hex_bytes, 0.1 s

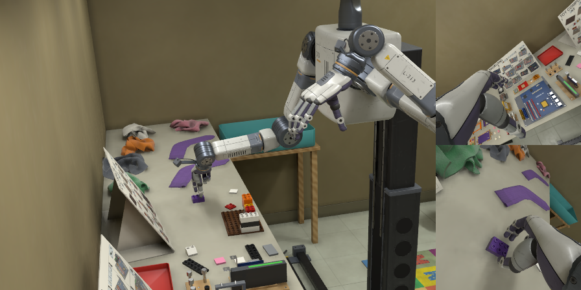R -137 908 1998, 0 100 0, -22 0 97, 41, tips 15 19 125, 24 74 125, 7 75 126, -10 40 66, -22 39 60. L 203 411 1206, 0 100 0, 99 0 17, 96, tips 15 12 123, 21 -106 124, 4 -106 125, -13 -107 122, -28 -104 102. Base. Camera 948, -2 34 94, 100 7 0

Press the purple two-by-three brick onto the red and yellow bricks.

8017FE84280080080093F800800800800800800800800800800800800800800800800800800800800800000800800800800800800800800800800800800800800800800800800
